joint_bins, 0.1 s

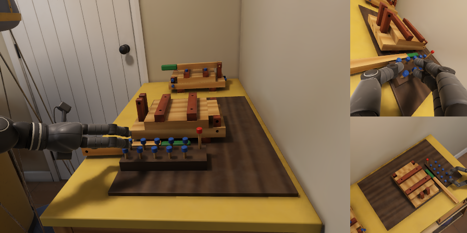R joints 33 78 -108 115 46 -6 115, 531 -416 98, 83 38 -40, 54 -70 47, 24, tips 0 -24 177, 15 22 178, -15 22 178. Torso joints 924. Base. Camera 605 -980 394, 12 91 -40, 98 -17 -8

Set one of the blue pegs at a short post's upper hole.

127 126 128 126 129 128 129 40 128 128 128 128 128 128 128 128 128 128 128 128 128
